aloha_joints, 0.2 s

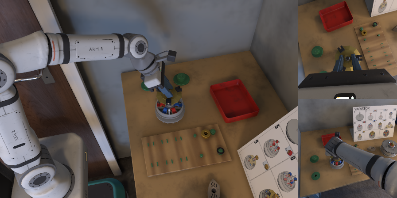R joints -25 5 112 -23 44 52, 536 159 141, 43 -10 -90, -23 -97 0, 25. Torso joints 330. Camera 435 -421 829, 3 63 -78, 98 -16 -9
[-0.443, 0.091, 1.949, -0.396, 0.775, 0.910, 0.23, 0.330]

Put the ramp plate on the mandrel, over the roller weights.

[-0.438, 0.104, 1.952, -0.391, 0.765, 0.906, 0.00, 0.330]
